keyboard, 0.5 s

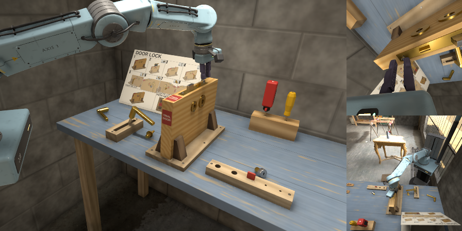R 128 230 865, 14 99 7, -76 15 -63, 16. Base. Camera 486, 2 42 91, 100 -5 0

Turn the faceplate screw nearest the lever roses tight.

> f1 k5 q40 l3
